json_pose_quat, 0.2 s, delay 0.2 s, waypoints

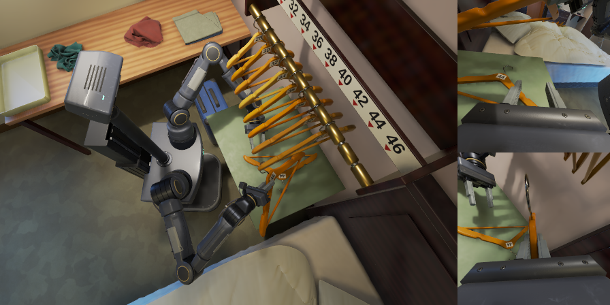R 524 -153 1029, 67 65 -36, 66 -31 68, 14. L 486 64 896, 14 -90 -42, -97 -21 14, 50. Base. Camera 391 -331 1966, -5 32 -95, 100 3 -4
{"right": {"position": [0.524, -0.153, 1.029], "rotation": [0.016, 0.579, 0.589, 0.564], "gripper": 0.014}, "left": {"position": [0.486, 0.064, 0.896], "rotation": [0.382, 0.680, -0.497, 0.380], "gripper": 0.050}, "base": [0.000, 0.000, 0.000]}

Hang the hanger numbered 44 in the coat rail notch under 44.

{"right": {"position": [0.593, -0.199, 1.147], "rotation": [-0.045, 0.713, 0.428, 0.554], "gripper": 0.000}, "left": {"position": [0.508, 0.020, 0.859], "rotation": [0.248, 0.792, -0.376, 0.412]}, "base": [0.000, 0.001, -0.001]}
